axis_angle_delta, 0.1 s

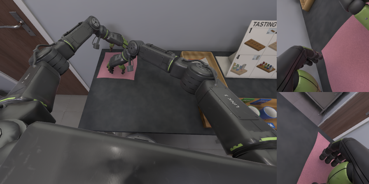R 496 218 30, 9 11 -99, -11 99 10, 50, tips 15 14 125, 21 79 126, 4 79 125, -13 79 122, -28 81 109. L 669 248 53, 32 5 -95, -17 99 -1, 96, tips 15 11 123, 21 -105 124, 4 -105 125, -12 -105 122, -28 -102 104. Base. Head 10 60. Camera 90 14 538, 49 9 -87, 17 -98 0

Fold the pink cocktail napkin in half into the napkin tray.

right position: 0.0 0.0 0.0; gripper: 4.9; thumb: 0.0 0.0 0.0; index: 0.0 0.0 0.0; middle: 0.0 0.0 0.0; little: 0.0 -0.1 0.0
left position: 0.0 -0.1 0.1; thumb: 0.0 0.0 0.0; index: 0.0 0.0 0.0; middle: 0.0 0.0 0.0; little: 0.0 -0.2 -0.1
base: 0.0 0.0 0.0
head: -0.1 0.0
